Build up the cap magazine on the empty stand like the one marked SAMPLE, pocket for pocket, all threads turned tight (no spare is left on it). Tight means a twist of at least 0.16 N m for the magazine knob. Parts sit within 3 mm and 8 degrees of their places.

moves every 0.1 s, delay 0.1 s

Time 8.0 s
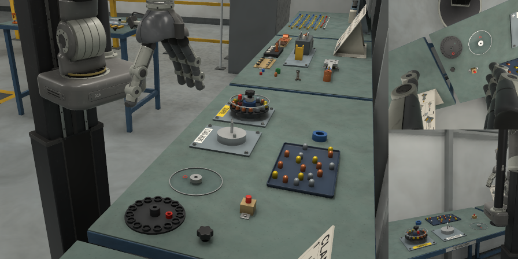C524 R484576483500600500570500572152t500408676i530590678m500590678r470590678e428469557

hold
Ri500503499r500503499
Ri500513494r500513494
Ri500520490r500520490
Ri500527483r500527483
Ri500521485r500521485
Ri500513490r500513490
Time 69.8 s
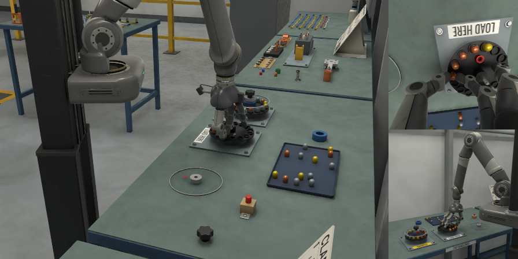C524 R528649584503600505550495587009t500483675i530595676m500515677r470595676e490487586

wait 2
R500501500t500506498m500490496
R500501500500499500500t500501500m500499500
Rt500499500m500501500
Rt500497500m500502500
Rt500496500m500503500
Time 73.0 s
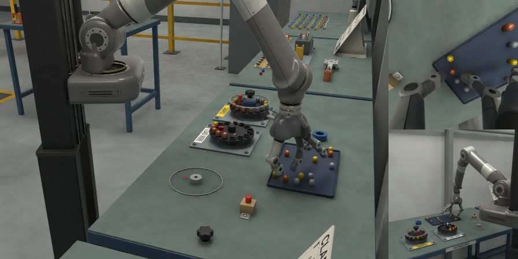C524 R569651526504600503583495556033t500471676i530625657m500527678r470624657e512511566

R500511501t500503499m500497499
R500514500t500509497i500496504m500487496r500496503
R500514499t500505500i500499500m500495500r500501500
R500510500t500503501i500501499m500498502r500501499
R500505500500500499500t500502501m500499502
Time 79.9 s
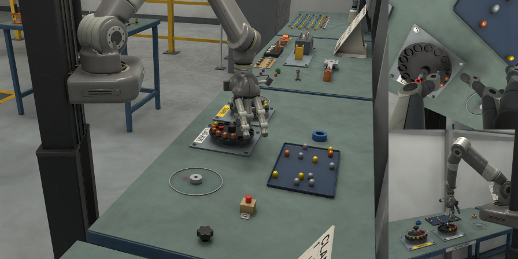C524 R544639579502600495523494403032t500471676i530619661m500526678r470620660e486501628

R550505482500510500500r500503498
R550505483500510499500i500501499e532532494
R549504483500510499500
R549505484500510499500
R547507484500510499500
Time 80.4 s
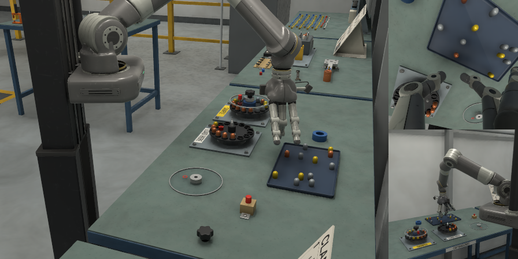C524 R572641569499600494502494400032t500471676i530625657m500526678r470625657e504518624

R541509486500509499500
R529515491500506499500
R516519495500503499500
R507516497
R502510499
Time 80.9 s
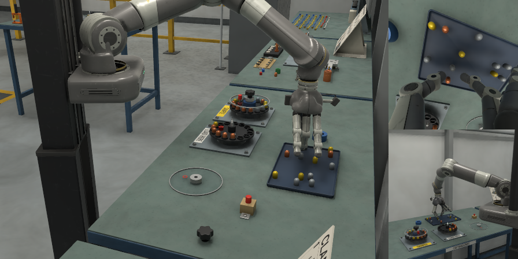C524 R588649563498600494490494401032t500471676i530625657m500526678r470625657e516534616

R500505501
hold
R500500500
hold
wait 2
R500506500t500509500m500492500
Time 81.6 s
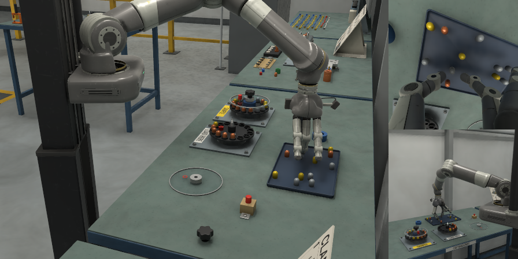C524 R588651563499600494490494401032t500471676i530625657m500526678r470625657e517535616

R500512500t500512500m500489500
R500514500t500503499i500499501m500497499
R500513500t500510497i500496504m500487496r500497502e502509501
R499510500501500499500t500502500i500499500m500499500r500500499e502508501
R500506500t500509497i500498501m500488496r500498501e501504500
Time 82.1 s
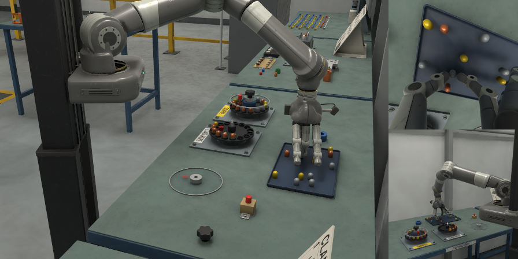C524 R588656563499600494490494401014t500480675i530624658m500517677r470624658e518539616

R500503499t500514495i500497503m500479491r500494505
Rt500519492i500495504m500472486r500493506
Rt500518492i500494505m500474487r500492506
R500499500i500493505m500474488r500492506
R499491500t500517493i500494504m500475488r500492505
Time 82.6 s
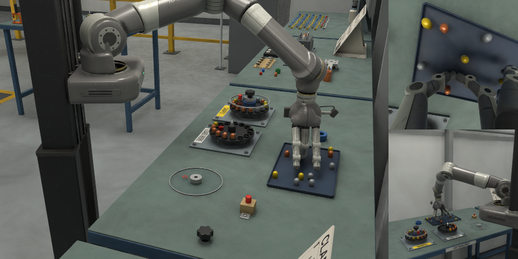C524 R588658563500600495490495401009t500483675i530615665m500515676r470616664e518540616

R497481500t500516493i500496502r500492505
R488473504500499500500m500476489r500492505
R476470510500498500500i500503498r500492505
R465477516500497501500t500515494r500492505
R457486518499496501500r500491504
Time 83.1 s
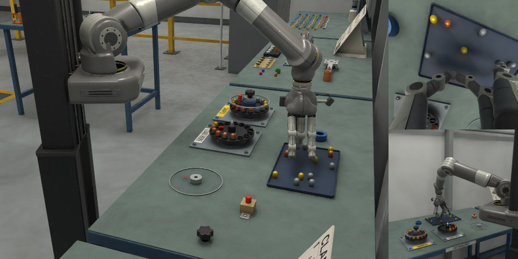C524 R583647565501600495492495400009t500483675i530603673m500515676r470604672e513529619

R455491518499496501500
R454492519500496501500e470475520
R454492519500496501500
R454492519500496501500i500503498m500477490
R458494517500497501500
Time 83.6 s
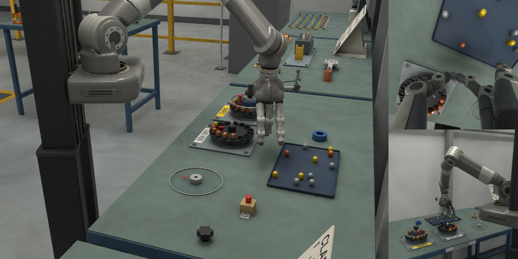C524 R558641576501600495499495400009t500483675i530605672m500515676r470595676e496513630

R463499515500497501500
R474509511t500514494m500478490
R485516506500499501500
R494515502m500479490
R498510500500500501500
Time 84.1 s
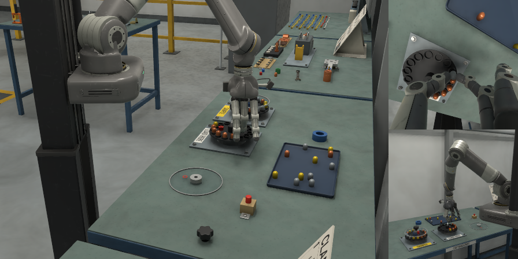C524 R541643583501600495504495400009t500483675i530605672m500515677r470595676e486506634

hold
R500501500
R501500500
hold
hold
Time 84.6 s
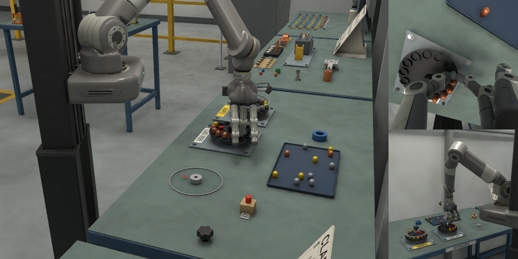C524 R541646583500600495504495400009t500483675i530605672m500515677r470595676e488508634

hold
R500501500
R500503501
R500504501
R500505500
R500504500
R500503500
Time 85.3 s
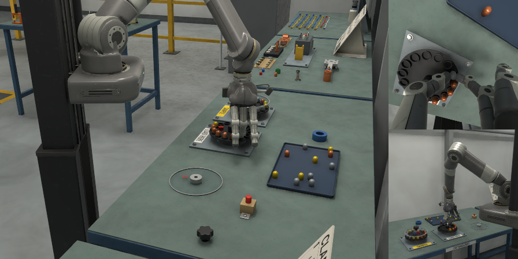C524 R541648583500600495504495400009t500483675i530605672m500515677r470595676e489509634

R500502500
R500502500
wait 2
Rt500507498i500501499m500489496
R500501500500499500500t500501500i500501500m500499500
Rt500498500i500501500m500501500
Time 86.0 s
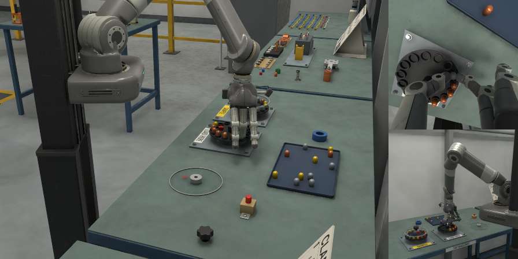C524 R541649583500600495504495400009t500482675i530605672m500515677r470595676e489509634

Rt500497500m500502500
Rt500496500m500503500
R500499499t500492500i500505496m500507500r500509496
R500490499t500490501i500512491m500508501r500516492
R502480496i500510493r500517490e491491500
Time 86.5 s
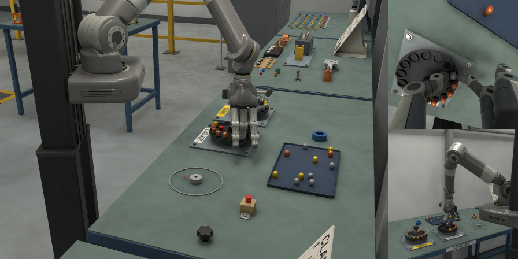C524 R541648583500600495505495400022t500476675i530605672m500522677r470600674e489509634

R509476484500499500500t500496501i500517487r500516489
R517479471500496500500t500499500i500513490r500514490
R524489460500495500500i500507494
R526499455500494500500i500505496m500501500r500506495
R527504454500494500500i500505496
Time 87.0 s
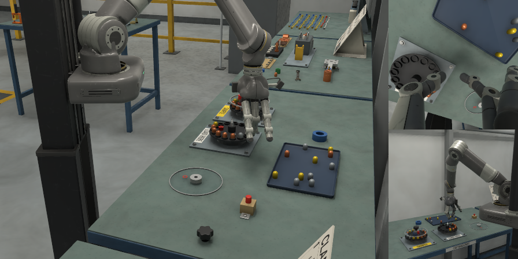C524 R549639569501600495511495401031t500471676i530620661m500526678r470622659e492505627

R527504454500494500500r500502498
R526504454500494500500e528515469
R527504454500494499500e526516469
R527503454500494499500i500502498e524516467
R527503455500495499500
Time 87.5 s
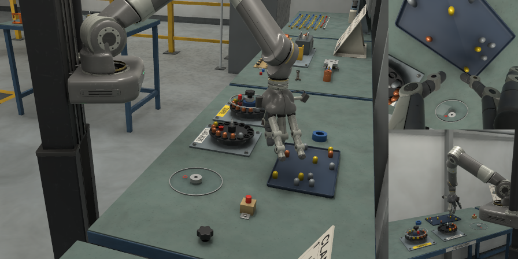C524 R564641543501600495523495403032t500471676i530623659m500526678r470624657e509513608

R525505457500495499500
R522508461500495499500i500503497
R516514472499496499500
R509519485
R504516495
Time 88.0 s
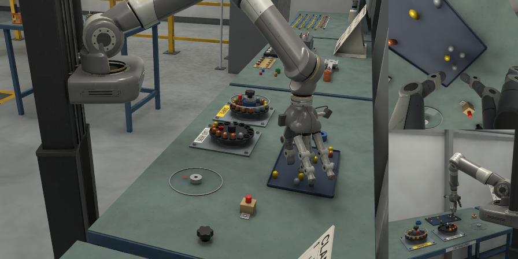C524 R575647523501600495532495405032t500471676i530623659m500527678r470624657e519524590

R501511499500500499500
R500505500
hold
R500500501
hold
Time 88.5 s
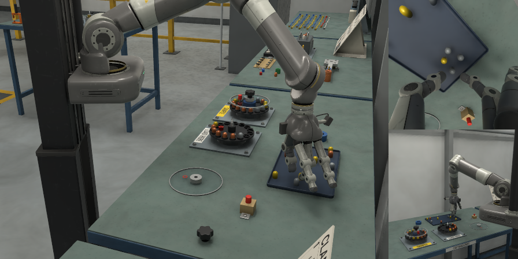C524 R576651522502600495532495405032t500471676i530622659m500527678r470624657e521527588

hold
hold
R500505500t500508500i500502498m500492500
R500511500t500502499m500497499
R500514500t500508498i500499500m500487496r500496504
R500514500t500504500i500503497m500496500r500501500
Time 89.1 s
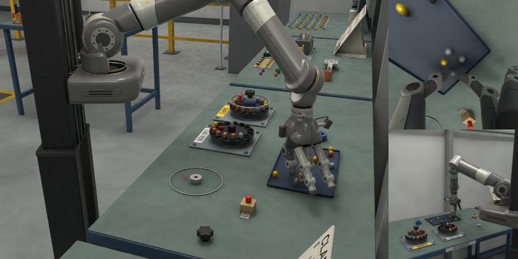C524 R576654522502600495532495405023t500475675i530621660m500522677r470624657e522529588

R499510500t500503501
R500505500t500502501m500500502
R500502500t500503501m500497501
Rt500502500m500496499
Rt500511496i500501499m500484493r500498502
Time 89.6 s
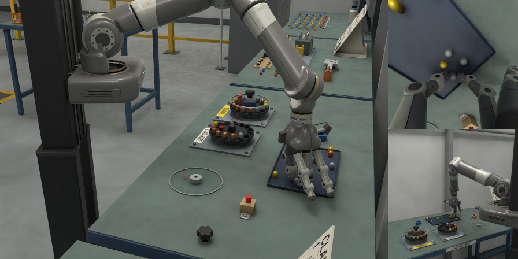C524 R576658522502600495532495405014t500480676i530621660m500517678r470624658e523531587

R500499500t500515494i500496503m500479490r500493506
R500490500t500514494i500493506m500482492r500490508
R498479503i500493505m500481492r500490507
R492472516500498500500t500513495i500495503r500492506e489479518
R486472530500497500500i500496503m500480492r500492505
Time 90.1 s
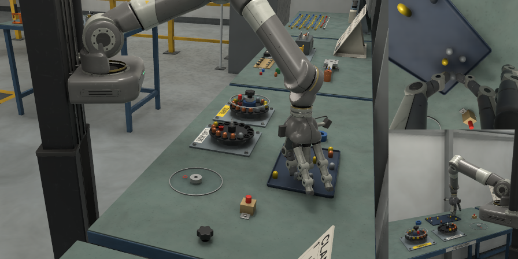C524 R575652523502600495532495405010t500482675i530612668m500515677r470613667e521528588

R482480541500496500500i500493504r500492505
R479489547500495501500
R477493548500495501500i500497502m500481492r500494504
R477494549500495501500i500496502m500482492r500494503
R477494549500495501500t500512495r500496502
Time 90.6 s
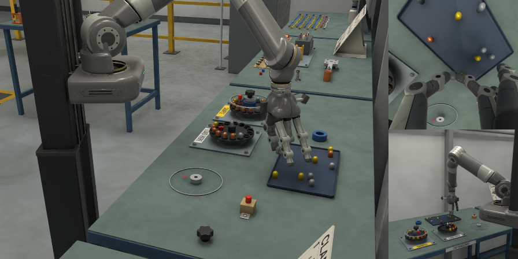C524 R564643547503600495540494408010t500482675i530605672m500515677r470603673e510513604

R477493549500495501500i500498501m500483493e473484530
R478493549500495501500i500497501r500498501e472486529
R478494548500495501500t500511496e471486526
R478495546500495501500e472488523
R480498542501496501500i500496502r500498501e475491519
